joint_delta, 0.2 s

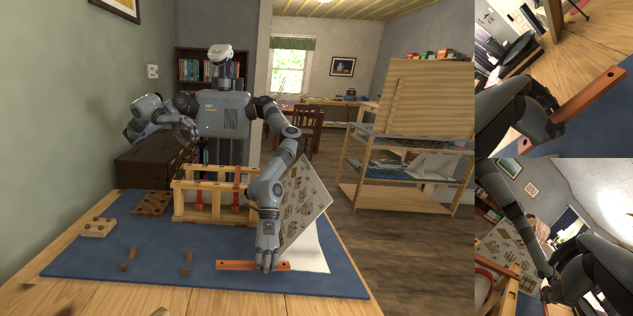R joints 24 51 -5 129 102 -62 -27, 487 -70 1073, 15 54 -83, 16 82 56, 37, tips 16 20 124, 26 73 125, 6 73 125, -15 73 121. L joints 62 38 -75 57 51 -42 49, 771 216 782, 0 0 -100, -100 -3 0, 18, tips 17 -28 124, 25 -63 125, 6 -62 125, -14 -61 121. Torso joints 608. Base. Camera 1332 159 1322, -94 -5 -34, -7 100 5

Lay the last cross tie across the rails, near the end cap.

R440468571445559501409499t501499500i500500500r500500500 L532532497582501445530485t504468487i499517494m500509497r500504499 B500500500
